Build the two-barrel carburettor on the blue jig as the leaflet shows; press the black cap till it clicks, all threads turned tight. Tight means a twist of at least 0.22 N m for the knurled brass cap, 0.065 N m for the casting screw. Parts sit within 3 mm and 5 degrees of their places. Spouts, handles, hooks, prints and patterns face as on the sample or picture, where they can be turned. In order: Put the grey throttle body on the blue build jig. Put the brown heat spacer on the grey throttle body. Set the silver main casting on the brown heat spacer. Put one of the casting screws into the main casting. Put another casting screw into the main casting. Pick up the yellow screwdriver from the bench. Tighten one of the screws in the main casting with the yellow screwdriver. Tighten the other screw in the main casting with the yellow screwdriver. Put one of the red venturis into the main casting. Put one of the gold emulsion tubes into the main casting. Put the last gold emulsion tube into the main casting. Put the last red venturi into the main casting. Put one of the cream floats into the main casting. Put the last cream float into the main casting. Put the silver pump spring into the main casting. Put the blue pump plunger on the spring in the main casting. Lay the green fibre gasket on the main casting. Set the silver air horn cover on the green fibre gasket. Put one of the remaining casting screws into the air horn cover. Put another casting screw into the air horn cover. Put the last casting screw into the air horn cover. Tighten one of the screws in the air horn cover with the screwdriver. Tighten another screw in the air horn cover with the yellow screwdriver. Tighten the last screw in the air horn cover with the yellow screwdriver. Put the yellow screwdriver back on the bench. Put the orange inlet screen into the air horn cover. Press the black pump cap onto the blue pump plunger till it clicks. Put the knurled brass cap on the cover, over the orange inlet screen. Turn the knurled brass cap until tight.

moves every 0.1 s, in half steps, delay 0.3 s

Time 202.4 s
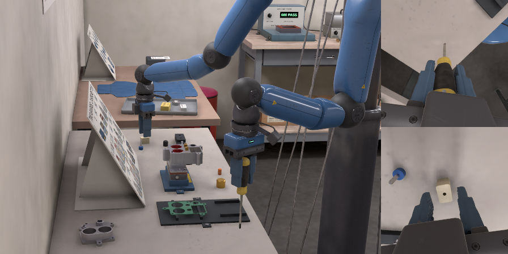C517 R463675796500600500460500592038e526586757 L537639598500600500580500560029e607599632

R502498499500500500497
R502500500
hold
R500500502500500500497
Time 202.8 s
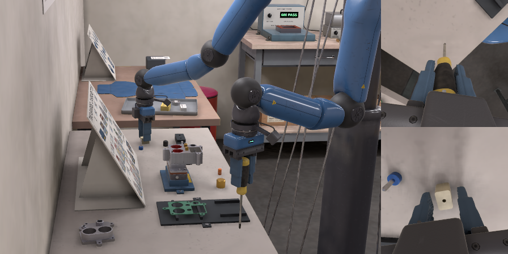C517 R463677796500600500460500592038e526586757 L537639598500600500580500560029e607599632

R500500500500500500497
hold
R500498500500500500497
R500498500
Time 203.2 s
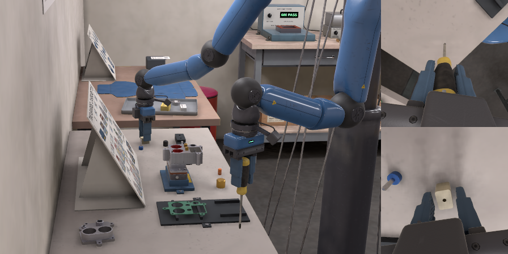C517 R463677796500600500460500592034e526586757 L537639598500600500580500560029e607599632

R500500500500500500497
hold
R500500500500500500497
hold
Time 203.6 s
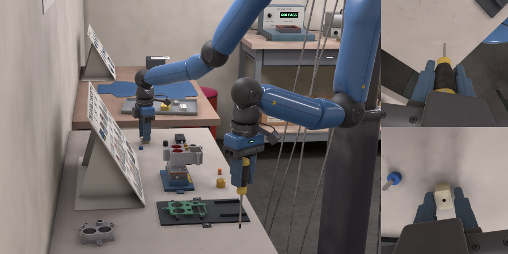C517 R463677796500600500460500592029e525586758 L537639598500600500580500560029e607599632

R500498500500500500497
hold
R500500500500500500497
hold
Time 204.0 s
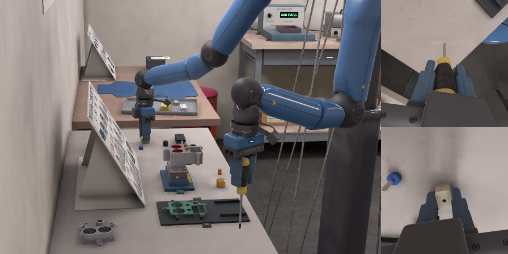C517 R463677796500600500460500592023e525586758 L537639598500600500580500560029e607599632

hold
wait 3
R502488500
R505476497
R514454485500502500500
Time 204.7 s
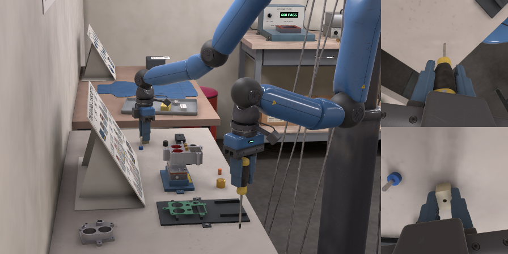C517 R463677796500600500460500592021e525586758 L537639598500600500580500560029e607599632

R528432468500504500500
R547426448500506500500
R564430431500506500500
R572436421500506500500
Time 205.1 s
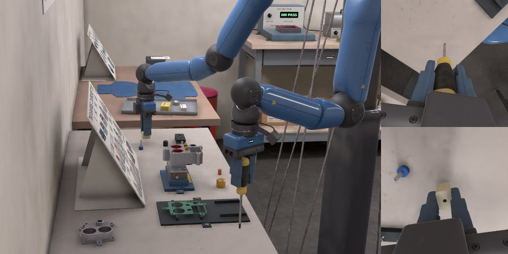C517 R465669793500600500461500592021e530589755 L537639599500600500580500560029e607599632

R573440419498508500500
R573442419498510500500
R572444421499510498500
R573446419499508498500
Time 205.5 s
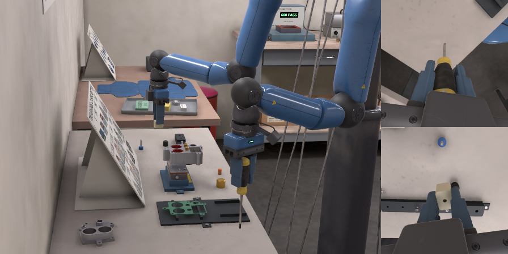C517 R481652776499600500467499594021e552598740 L537639598500600500580500560029e607599632

R570448414500508500500
R562460402500510500500
R552476393499510498500
R539496386499508498500
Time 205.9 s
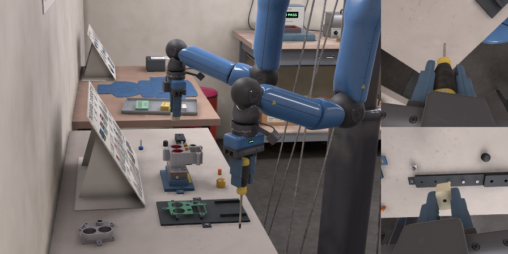C517 R496640758499600501473499596021e570600731 L537639598500600500580500560029e607599632

R528512383498508500500
R518522381498510500500
R514526382498508500500
R514526390498506500500
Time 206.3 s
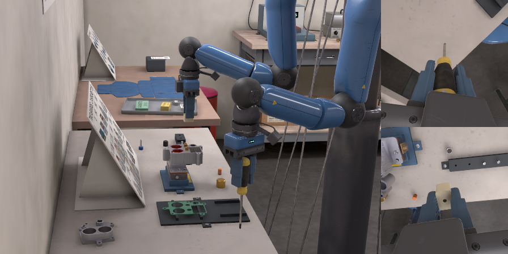C517 R505638734500600501480499598021e583598732 L537639598500600500580500560029e607599632

R510522404498506500500
R506516430
R505512452498502500500
R503508470
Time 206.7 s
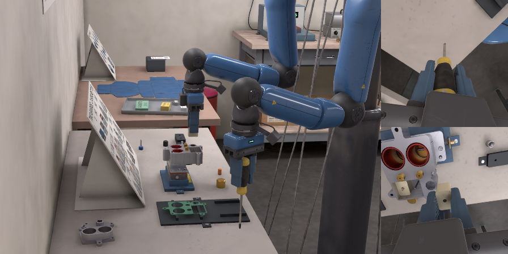C517 R508643713500600501485499599021e583598737 L537639598500600500580500560029e607599632

R502504482498502501500
R502502490
R502502492
hold
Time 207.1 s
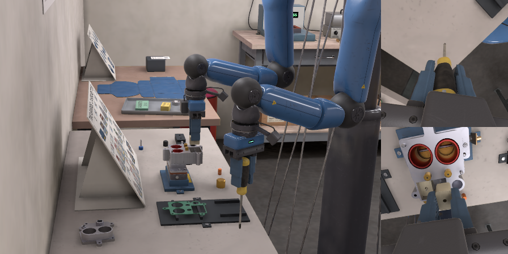C517 R509645703500600500487500599021e579599739 L537639598500600500580500560029e607599632

hold
hold
hold
R502510500
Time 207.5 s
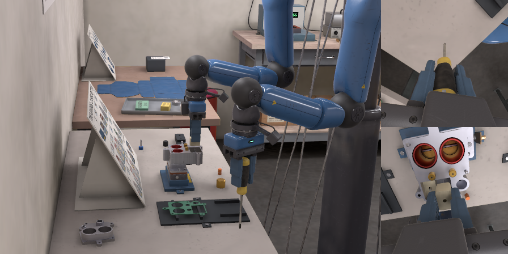C517 R509646702500600500487500599021e579599739 L537639598500600500580500560029e607599632

R502520500500498498500
R500520500
R500516500
R500508500
hold
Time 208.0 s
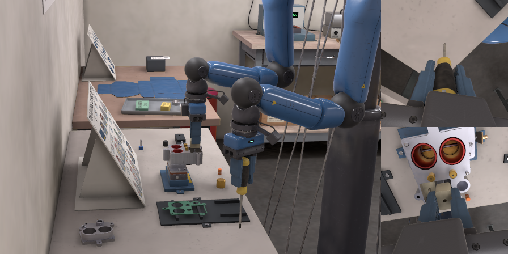C517 R509648702500600500486500599021e579599739 L537639598500600500580500560029e607599632

hold
R500508500
R500516500
hold
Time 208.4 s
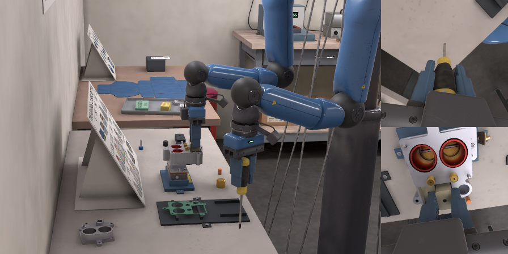C517 R509650702501600500486500599021e579599739 L537639598500600500580500560029e607599632

R500502500
hold
hold
R502500500500500500507
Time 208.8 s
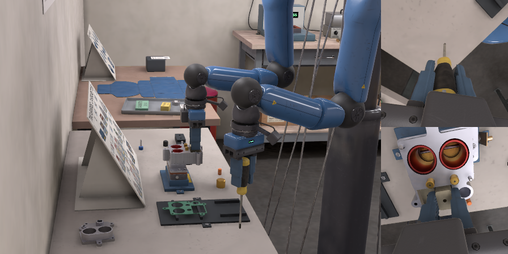C517 R509652702501600500486500599021e579599739 L537639598500600500580500560029e607599632

hold
hold
hold
hold
hold
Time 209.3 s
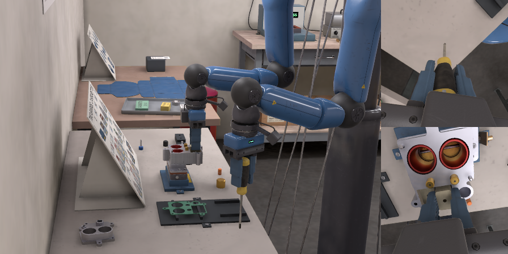C517 R509652702501600500486500599021e579599739 L537639598500600500580500560029e607599632

R500498502
R500494502
R497478505
R492458515
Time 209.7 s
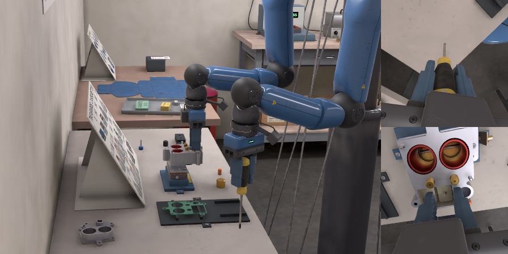C517 R509652702501600500486500599028e579599739 L537639598500600500580500560029e607599632

R487458538
R476476566
R467494589
R459502601
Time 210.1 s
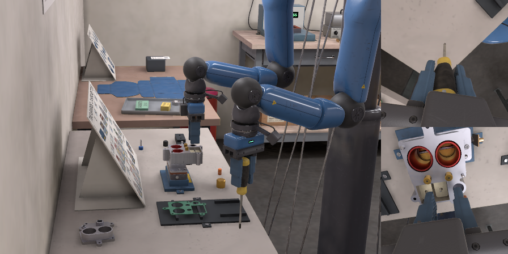C517 R507645706500600500486500599028e579599738 L537639598500600500580500560029e607599632

R461520602
R464548592
R470570575
R477582560501502502500
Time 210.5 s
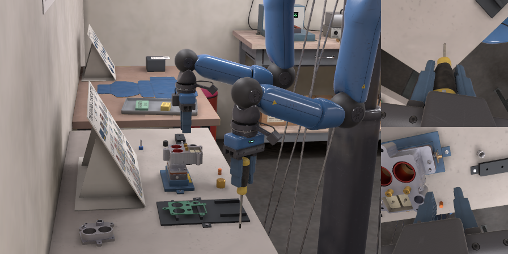C517 R499646727501600499486501599028e578599733 L537639598500600500580500560029e607599632

R484574543
R489554528
R494534517
R496522509
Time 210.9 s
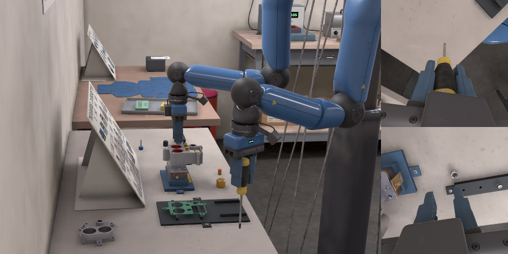C517 R494662740500600499487501599028e573599732 L537639598500600500580500560029e607599632

R497514505
R499508504
R499504504
hold
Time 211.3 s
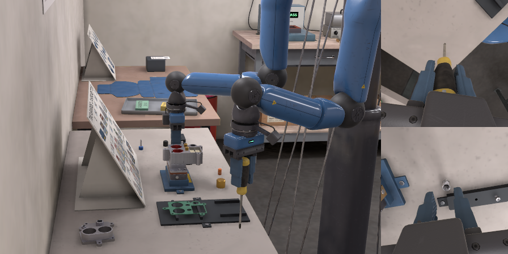C517 R493668743500600500487500599028e572600732 L537639598500600500580500560029e607599632

hold
hold
R502522499
R502542499
R500544500
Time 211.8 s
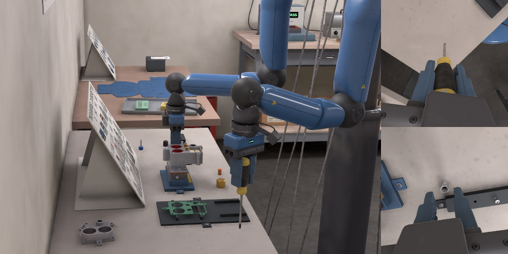C517 R493668744500600500487500599028e571600732 L537639598500600500580500560029e607599632

R498534500
R500518500
hold
hold
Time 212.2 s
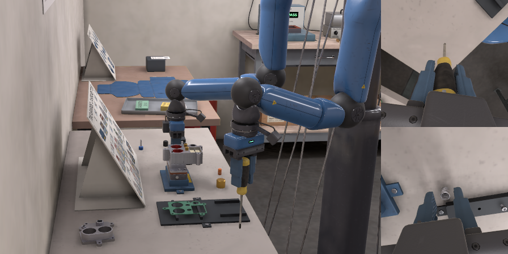C517 R493676743500600500487500599028e570600732 L537639598500600500580500560029e607599632

R500498500500500500497
R500500500
hold
hold
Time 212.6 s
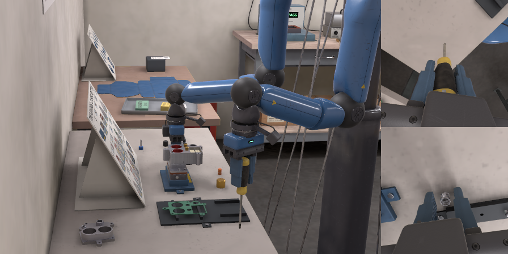C517 R493678743500600500487500599028e570600732 L537639598500600500580500560029e607599632

R500500500500500500497
hold
R500500500500500500497
hold
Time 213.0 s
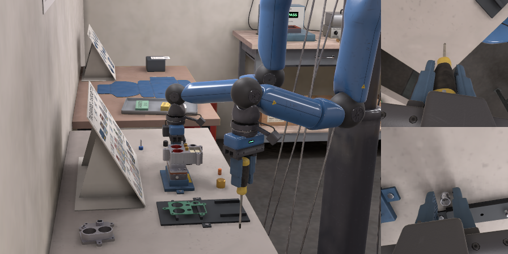C517 R493678743500600500487500599022e570600732 L537639598500600500580500560029e607599632

R500498500500500500497
hold
R500500500500500500497
hold
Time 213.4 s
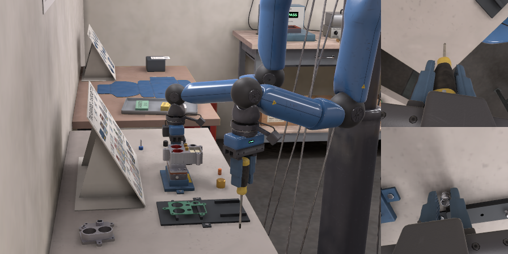C517 R493678743500600500487500599019e570600732 L537639598500600500580500560029e607599632

R500500502500500500497
hold
R500500500
hold
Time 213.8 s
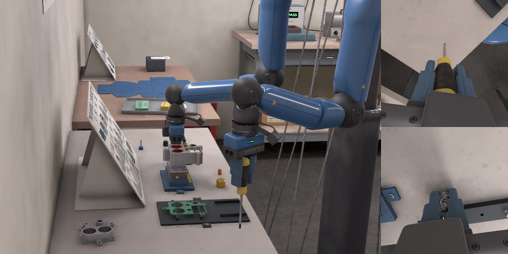C517 R493678743500600500487500599014e570600732 L537639598500600500580500560029e607599632

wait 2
R502490500
R502476499
R506452483
R513430464
